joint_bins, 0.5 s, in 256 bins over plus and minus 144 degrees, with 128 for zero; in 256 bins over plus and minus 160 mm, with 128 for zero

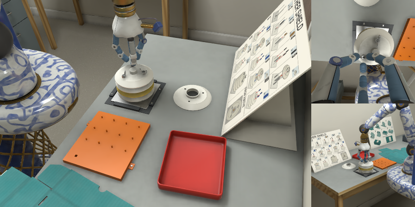R joints -21 13 9 120 -4 47 149, 386 179 114, 1 -1 -100, -45 -89 0, 21, tips 0 -19 147, 15 9 146, -16 9 147. Torso joints 526. Base. Camera 729 -473 614, -28 67 -69, 94 34 -6

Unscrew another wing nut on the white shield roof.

132 129 132 129 127 127 122 16 128 131 128 123 125 128 133 125 128 128 128 128 128
